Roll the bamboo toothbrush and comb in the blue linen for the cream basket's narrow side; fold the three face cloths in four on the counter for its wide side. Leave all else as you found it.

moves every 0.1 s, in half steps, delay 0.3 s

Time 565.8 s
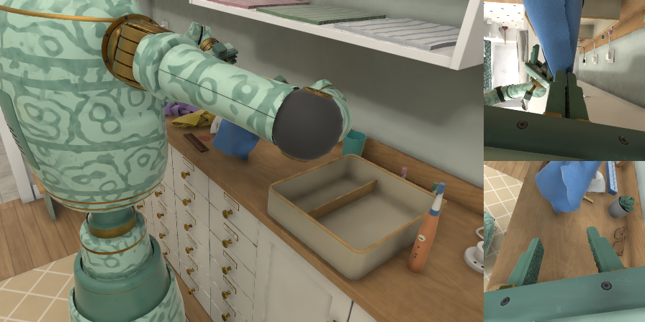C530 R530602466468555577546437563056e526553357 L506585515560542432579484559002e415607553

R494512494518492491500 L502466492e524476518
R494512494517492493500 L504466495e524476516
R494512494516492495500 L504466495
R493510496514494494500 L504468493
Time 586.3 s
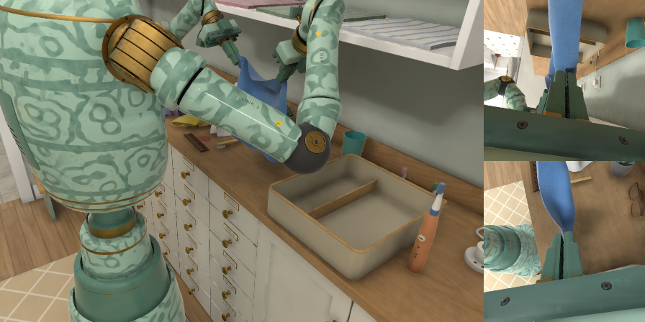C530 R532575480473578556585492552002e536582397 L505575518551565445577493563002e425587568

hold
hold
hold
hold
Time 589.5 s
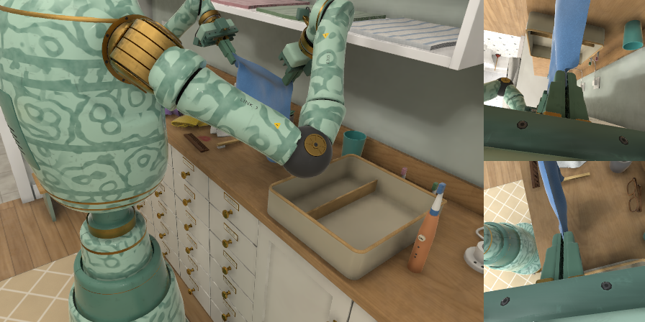C530 R535575476472578556585492552002e535581393 L503576522551565444577493563002e421587569

hold
hold
hold
hold
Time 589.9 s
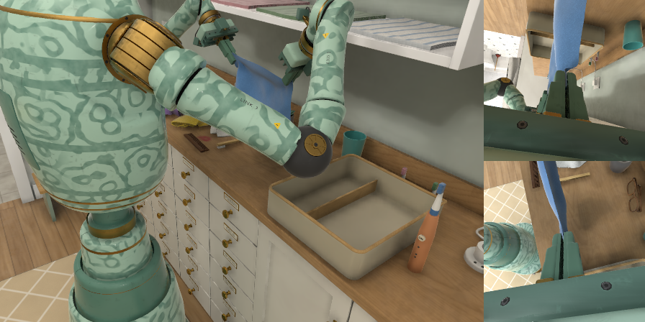C530 R535575476472578556585492552002e535581393 L503576522551565444577493563002e421587569

hold
hold
hold
hold
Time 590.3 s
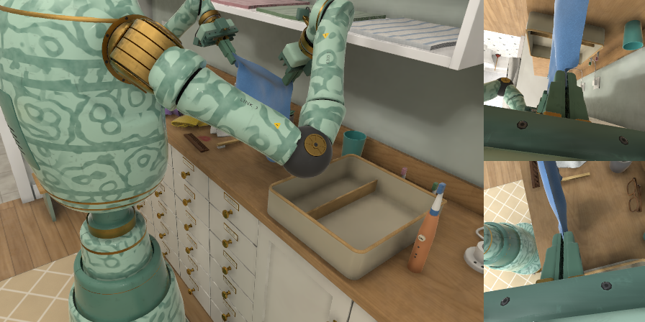C530 R535575476472578556585492552002e535581393 L503576522551565444577493563002e421587569

hold
hold
hold
hold
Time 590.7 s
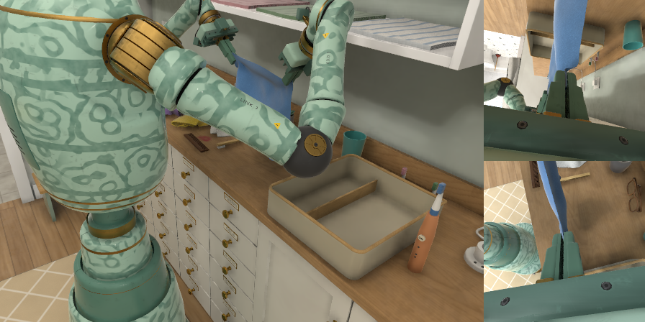C530 R535575476472578556585492552002e535581393 L503576522551565444577493563002e421587569

hold
hold
hold
hold
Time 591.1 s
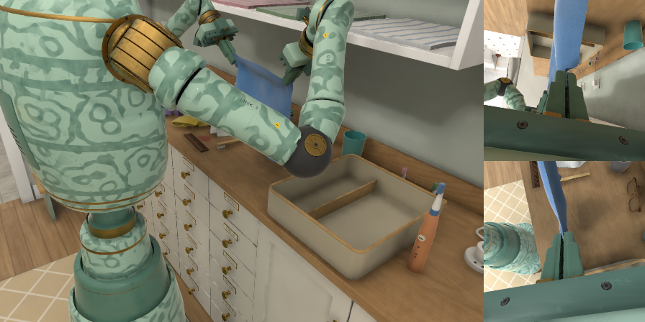C530 R535575476472578556585492552002e535581393 L503576522551565444577493563002e421587569

hold
hold
hold
hold
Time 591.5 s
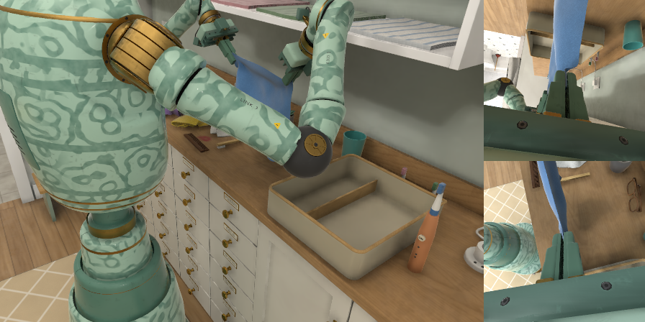C530 R535575476472578556585492552002e535581393 L503576522551565444577493563002e421587569

hold
R494500494502500501500e497504503 L492502499503500503500
R486500491503500503500 L485502495508500507500
R480502489504498506500 L480502491511500510500
R478502489506498508500 L478504491513500511500
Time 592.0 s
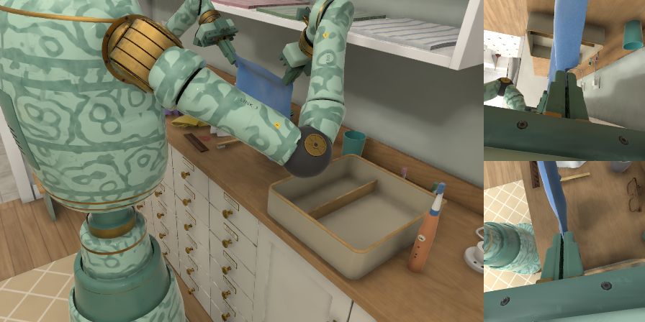C530 R535575475472577557585492552002e534582393 L502576521551566445577493563002e421586569

R475500488510498509500 L475506488515502511500
R471500486510496509500 L471506484518502514500e518458516
R467500485511496512500 L468506483520502517500
R465498485511496512500 L468506481520502517500
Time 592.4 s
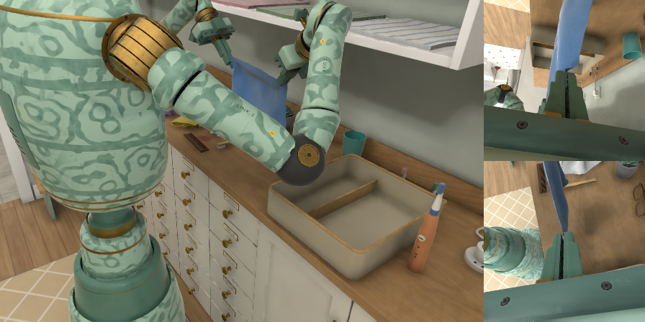C530 R530575473467573561585494553002e531587391 L498576519545575452578493562002e422580572

R464498486513496513500 L468506483522502518500
R464500486513496513500 L466506483521500519500
R467502485511496512500 L468506483520500517500
R469500486509496511500 L471506484518502516500
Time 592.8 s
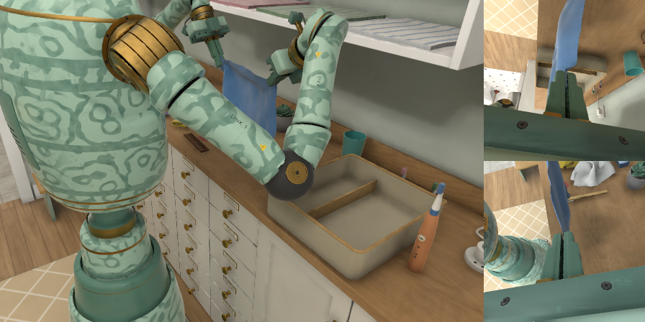C530 R524574470461565565584496555002e528591389 L492577516536585462579493561002e425573575

R472500489509498511500e479524506 L475504486515502513500
R478500491508498509500e480522508 L478504489513502513500
R480500491506498506500 L480504491511502510500
R483502493504498506500 L484504491510500507500
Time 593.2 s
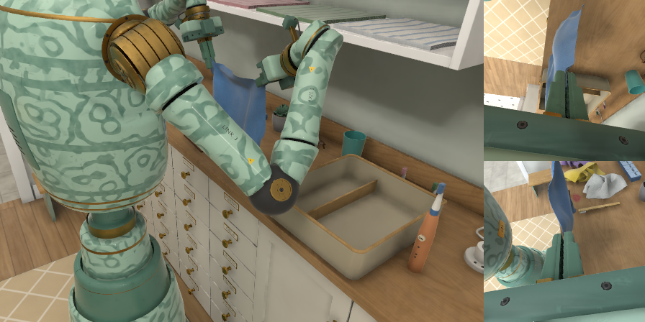C530 R517574467453555570583499556002e520600388 L485578512524594476580494559002e431559576

R489502494503498503500 L489504494
R496502499 L496502499501500503500
hold
hold
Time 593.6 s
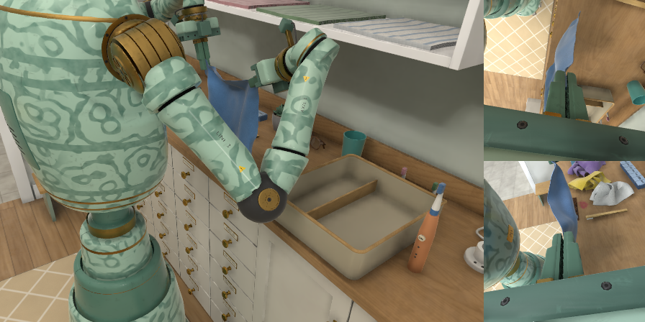C530 R513573466450550571582500557002e516603387 L481578511519597483581494559002e434554575

hold
hold
L498502499
hold
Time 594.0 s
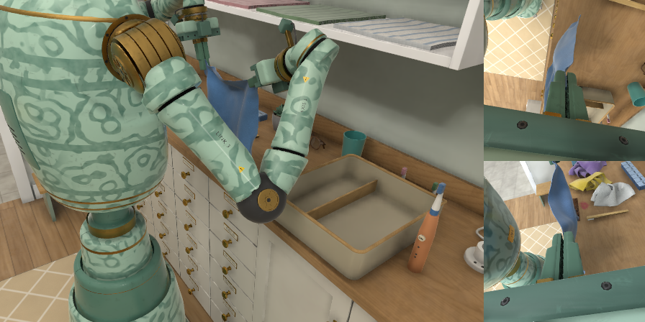C530 R513573466450550571582500558002e517603388 L482578511518597483581495559002e434554575

hold
hold
hold
hold
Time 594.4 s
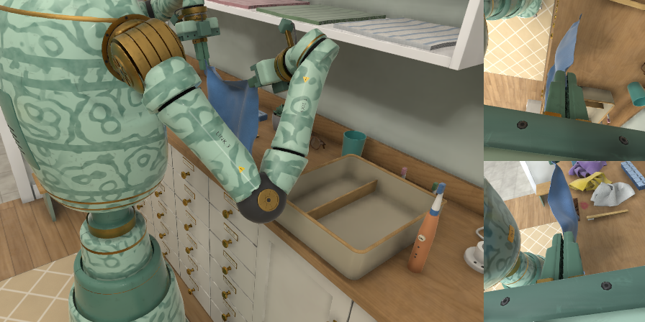C530 R513573466450550571582500557002e517603388 L481578511518597483581495559002e434554576

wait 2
R489510490 L490510493499502504500
R480520483 L479520487498502506500e500506500
R477524480 L475524486498502508500e501508498
R478524482 L477524486497502510500e500506500
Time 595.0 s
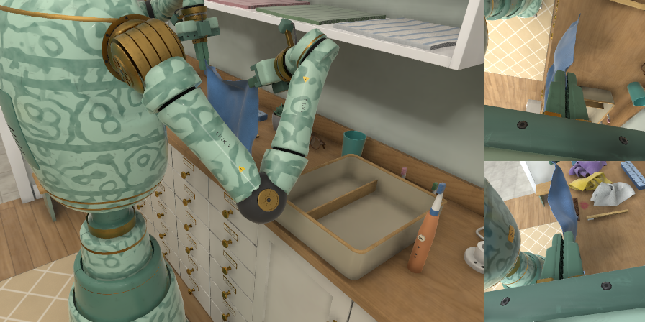C530 R513574465450550571582500557002e516603387 L481579510517597482581496558002e434554575

R483524486 L480524489497502510500e501506498
R487528489 L483528493498502512500
R489528490 L487530494498502512500
R494530494 L490530497497502510500
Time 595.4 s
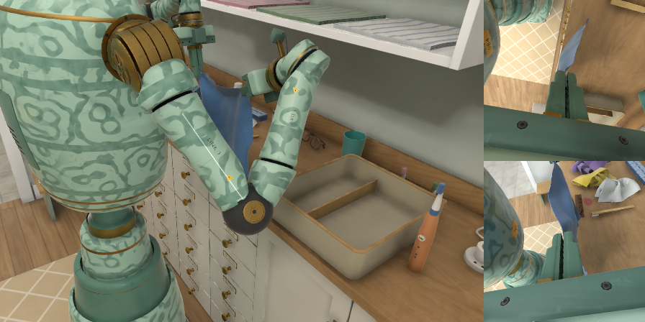C530 R508579462451550571582499557002e509606382 L476584508511597480582502557002e433557575

R506532502 L503532505500500500500
R515534511 L515532513504498489500
R527534519e508502513 L527534519506496483500
R538534525499502502500 L536536526506496481500
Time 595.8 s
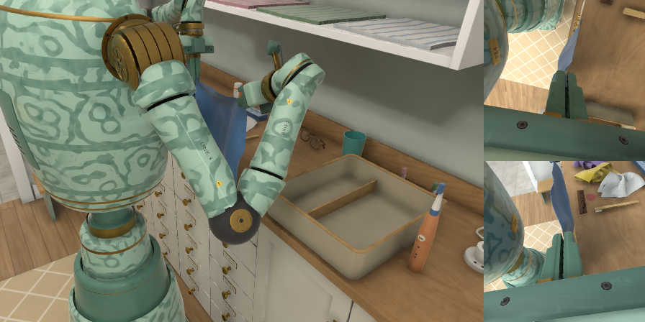C530 R507585461450550571582500558002e504608378 L475590507506598479582507556002e433562575

R539534527492510506500 L539536529507496485500e487540494
R536534526484518510500 L538534527506496489500e492534491
R536536524481522513500 L536536524507498492500
R534536524479524514500 L536534524507498492500
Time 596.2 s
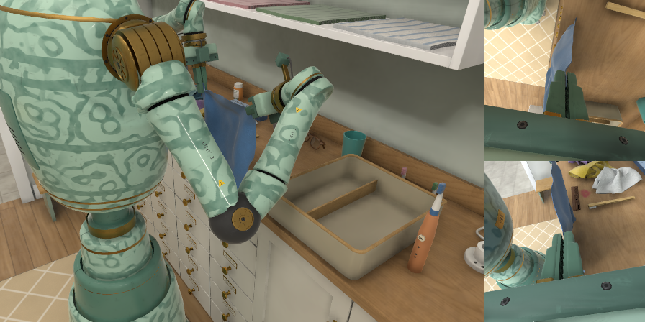C530 R514592466451551571583503556002e505608381 L482597512518597484581495558002e429571574

R536536524477524513500 L536534526507498492500
R534536524479524512500 L534534526507498492500
R532534523482524511500 L532534523506498494500
R531534521482522511500e510502526 L533534521506498494500
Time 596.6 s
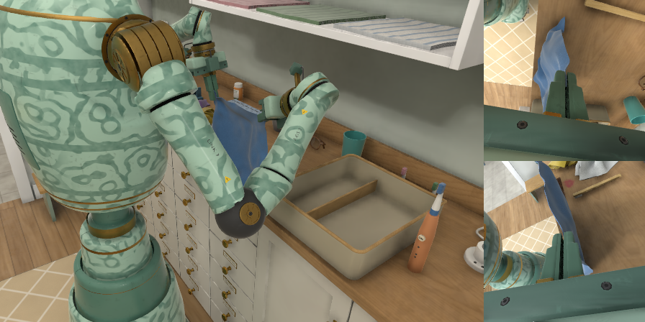C530 R522600471457557570590520539002e508608385 L490604518523597488580488559002e428577571

R531534521484518510500 L531532521506498496500
R529534520486516510500 L527530519506498496500e502522486
R526530517487514508500 L525528519504498495500
R524528516487514506500 L524526516504498495500
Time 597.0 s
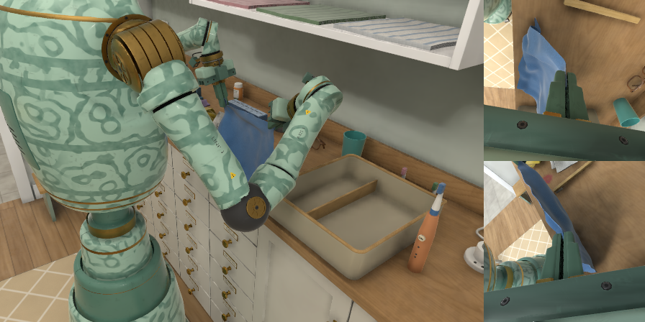C530 R529607476463563568592532522002e510609390 L497611523526596493579483559002e428583568

R522526516487514506500 L520524515504498495500
R521526513489512507500 L518524514
R519524512490512505500 L517522512503500497500
R517522512492512506500 L517520512505500497500
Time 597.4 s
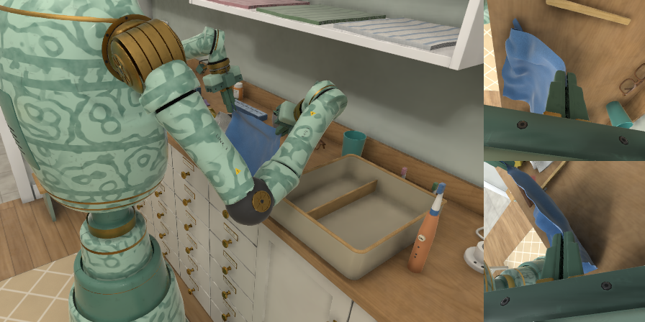C530 R535613480465567566592539509002e512608394 L502617527529596496577479560002e428588566

R516520509492510504500 L515518511503498497500
R514520509492508504500 L513518511503498497500
hold
R502504501
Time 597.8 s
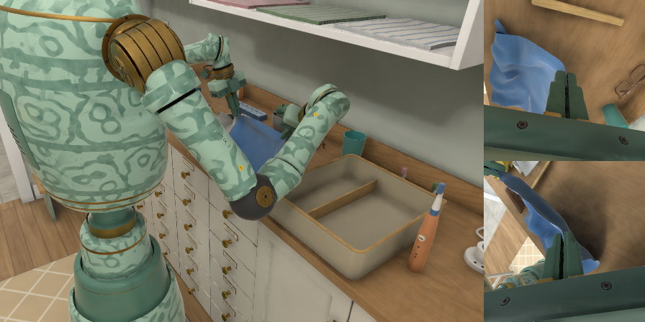C530 R539618482468570564590543499002e513608397 L506621529531595498577477560002e428590564

hold
R500502500 L500502500
hold
R500502500
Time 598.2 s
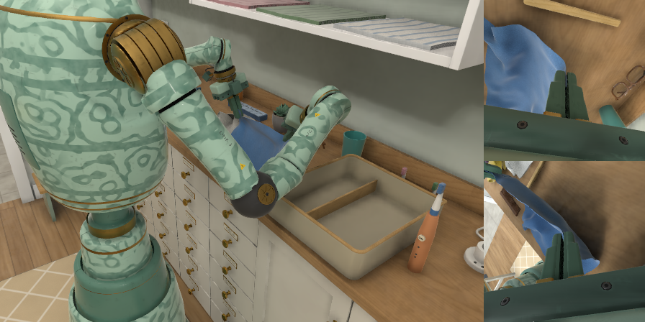C530 R540619483468571563590544496002e514608398 L507622530532595499576475560002e428590563

hold
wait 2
R503508503496506501500e509492499 L505508504
R508512507489512501500e513488498 L510516507499500502500
R512516508487514500500e517486499 L512518508
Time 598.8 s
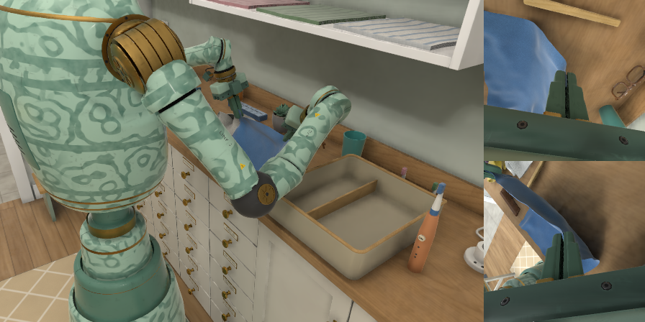C530 R540619483468571563590544496002e514608398 L507622530532595499576475560002e428590563

R512518508487514500500e520484498 L514518509499502502500
R514520509485516499500e521482500 L517522512501502504500
R516522509483518501500e523480505 L519524512501500504500
R517524512481520500500e525480508 L521526513501500504500
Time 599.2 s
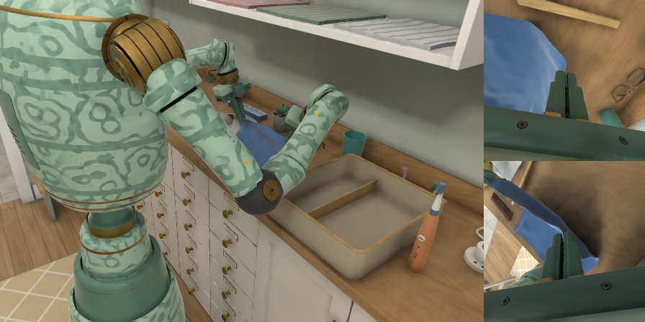C530 R542622485473576559589543484002e517605397 L510625532530595498577477559002e429591562

R521528513481520500500e527478513 L522528516501500504500
R522530516479522500500e527476519 L524528516500500506500
R526532517477526501500e527474528 L524532518500500506500
R528534517475526500500e527474534 L525532519499502504500
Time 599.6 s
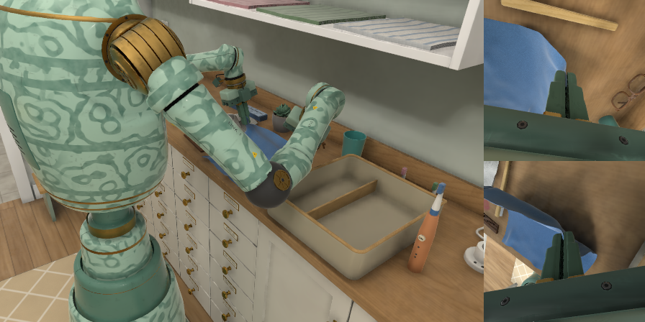C530 R545626487480583553586541468002e520603398 L514630534526596498578480559002e432592560

R528536517475526500500e526472538 L525532521501502504500
R527536519477524499500e525472540 L527532521500500506500
R527534519479522500500e522472543 L527532519500500506500
R528534517481520500500e519474544 L524532518501500504500
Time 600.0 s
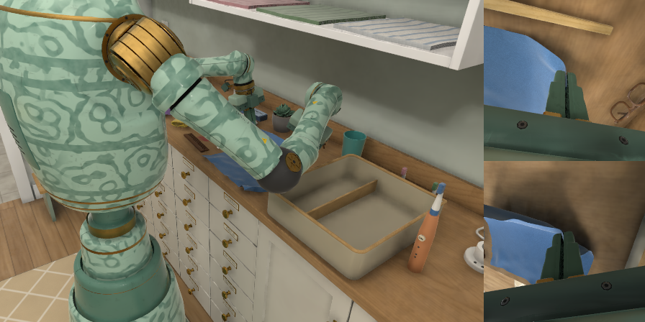C530 R552635491489592538576533444002e526596407 L520637539521598497580484558002e438591555

R528532517484518499500e516472543 L522528518501500504500
R524530516486514498500e514474542 L520526517
R522526518488512498500e510474541 L518522514501500503500
R520526515489512501500e508474540 L517522514501500503500
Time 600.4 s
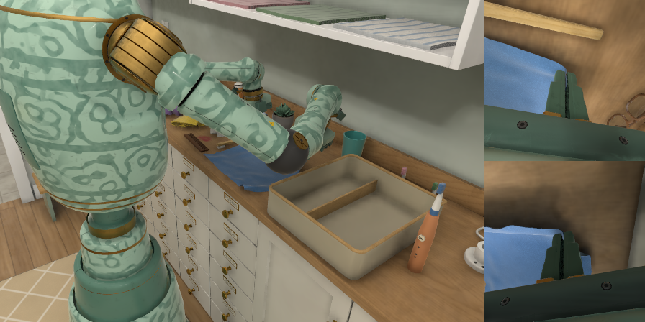C530 R558642495493596525566524429002e530591417 L525644543516599497580489558002e445590551

R520524515492512499500e507474538 L515518513501500503500
R518522514492510499500e503478537 L513516511499500502500
R516518509492508499500e502482534 L510514509499500502500
R509510505 L506510506
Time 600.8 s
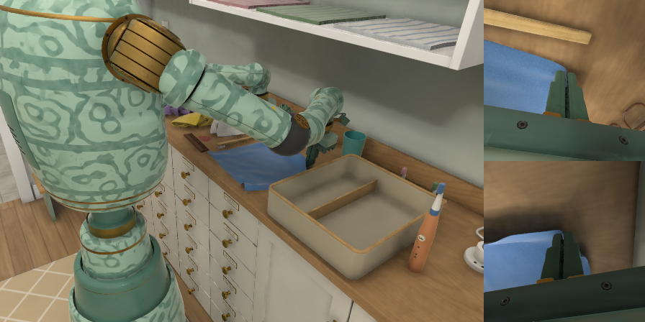C530 R563648499495598518560517422002e531586426 L529648546514599497581490558002e450588547

R504504501
hold
R500502500
R500500500500500500520 L500504500499500502518
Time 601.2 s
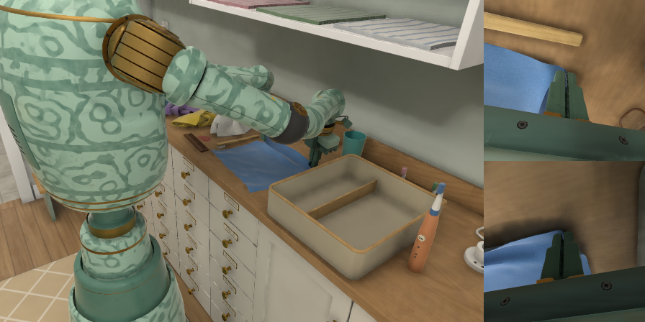C530 R565650500496599515557515419002e531584431 L531650548513599497581491558002e452586545

R501498496 L505502504
R504496495500500500519 L511500506500502500518
R504492493e512484489 L512498508
R504484493500500500506e515480486 L513494511500500500506
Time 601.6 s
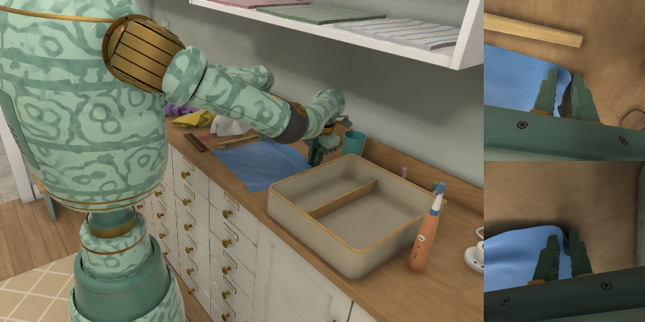C530 R565650500496599515557515419022e531584431 L531650548512599497581492558020e453586544

R504474493 L513484511
R505468491 L511474512
R503462490 L505468510
R501460490 L500466506
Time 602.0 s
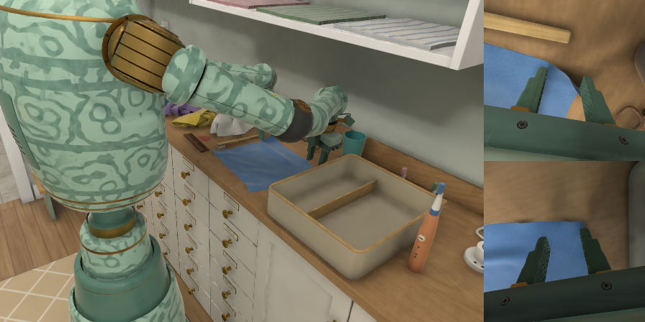C530 R567646498496599515557515419039e534582428 L534648550512599496581492558043e457582542

R498462487 L494468504
R496462486 L491468503
R494466486 L488470498
R493470483 L486472498
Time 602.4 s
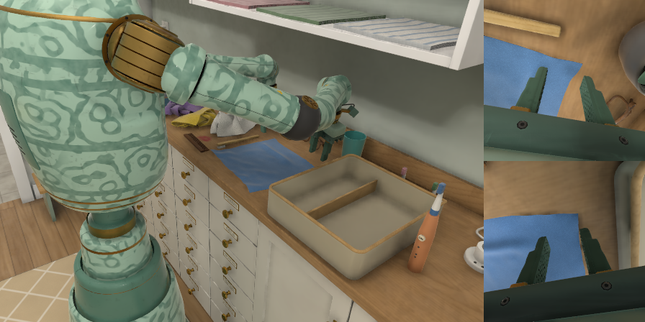C530 R567638497496599515557515419039e536579425 L534641552512599497581492558043e457580544

R490472484 L486474498
R490476486 L485478495
R492482487 L485482495
R493486489 L485486495500500500500
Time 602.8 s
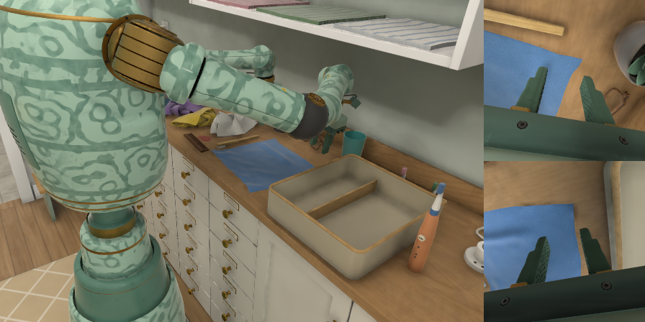C530 R566630493496599515557515419039e539575419 L531633552513599497581492558043e452581550

R496492492 L490492497
hold
hold
hold
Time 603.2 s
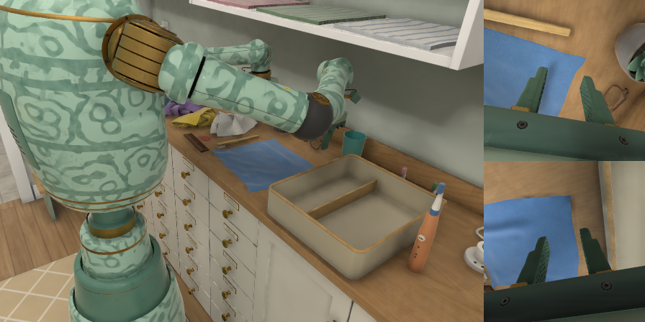C530 R564626491496599515557515419039e540574415 L528630551513599497581491558043e449582552

hold
hold
L501500498
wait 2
L500502500
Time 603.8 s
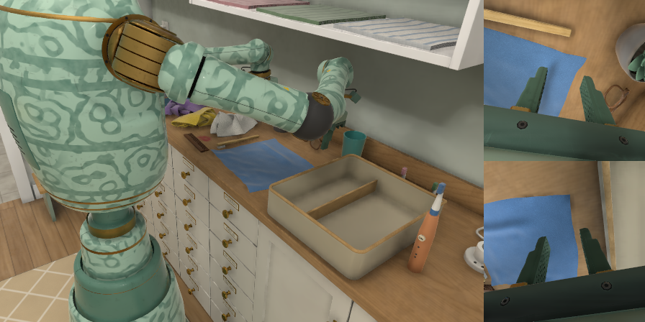C530 R564626491495599515557515419039e540574415 L529630550512599497581492558043e450582552

hold
R498500499 L497502501500500500503
R494500494499494497500 L489502503
R491498489499486497503 L478502503501502503500
R488498484499482497500 L472500503
R487498481499482497500 L470500503501502503500
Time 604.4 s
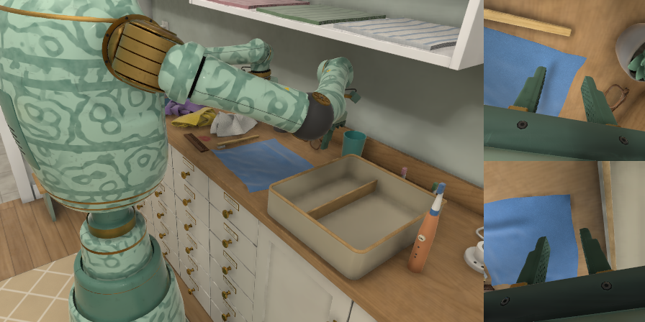C530 R564626490496599514559514420039e540574415 L528630551512599497581492558046e449582553

R485498481498480499500 L467502504501502504500
R485498481498478499500 L465502503501502504503
R483498480499476497500 L461502504501502504500
R482498477499474497503 L457502503501502504500
